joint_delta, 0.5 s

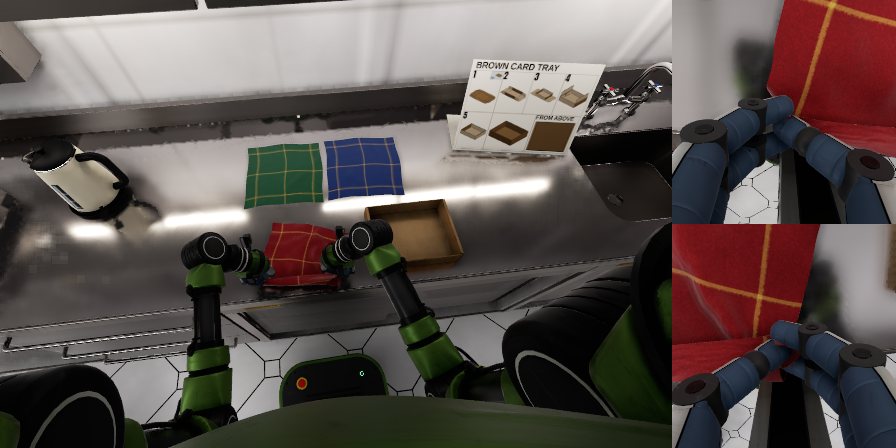R joints -17 -10 111 36 -84 111, 392 -61 52, 3 -1 -100, -7 -100 0, 0, tips 0 -4 144, 12 0 146, -12 4 147. L joints 2 -10 110 40 -97 95, 403 159 51, 3 0 -100, 1 -100 0, 0, tips 0 1 143, 12 -3 147, -12 0 145. Torso joints 785. Base. Camera 97 -9 873, 48 -7 -88, -15 -99 0

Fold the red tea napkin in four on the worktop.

R486472575469515559501t500528481i500479487m500475485 L491507545502476507500t500475483i500525485m500519489 B500500500
